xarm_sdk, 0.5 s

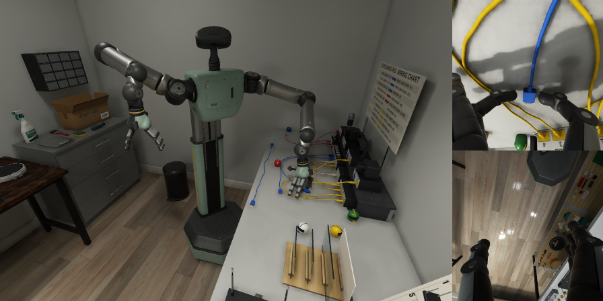R 269 -469 347, 0 0 -100, 42 91 0, 126, tips 0 -75 145, 23 74 147, 0 74 147, -23 74 147. L 570 267 7, 28 1 -96, -12 99 -3, 31, tips 0 25 129, 23 -103 129, 0 -24 131, -23 -103 129. Base. Camera 1191 -570 764, -77 43 -46, 49 87 -2
right.set_servo_cartesian([269.3, -469.1, 346.5, 180.0, -0.3, 155.0])
right.set_gripper_position(850)
right.move_thumb(0.0, -75.3, 145.1)
right.move_index(23.0, 73.7, 146.7)
right.move_middle(0.0, 73.7, 146.7)
right.move_ring(-23.0, 73.7, 146.7)
left.set_servo_cartesian([570.2, 266.8, 7.2, -178.2, 16.4, -172.3])
left.set_gripper_position(210)
left.move_thumb(0.0, 25.4, 129.1)
left.move_index(23.0, -102.8, 129.0)
left.move_middle(0.0, -23.5, 130.6)
left.move_ring(-23.0, -102.5, 128.9)
base.move(0.0, 0.0, 0.0)

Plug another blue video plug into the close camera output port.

right.set_servo_cartesian([269.1, -468.9, 346.4, 180.0, -0.2, 155.0])
right.move_index(23.0, 73.6, 146.8)
right.move_middle(0.0, 73.6, 146.8)
right.move_ring(-23.0, 73.6, 146.8)
left.set_servo_cartesian([568.8, 266.4, -2.5, -178.1, 16.4, -172.4])
left.set_gripper_position(192)
left.move_thumb(0.0, 22.9, 128.9)
left.move_index(23.0, -102.7, 129.1)
left.move_middle(0.0, -20.4, 130.3)
left.move_ring(-23.0, -102.2, 129.3)
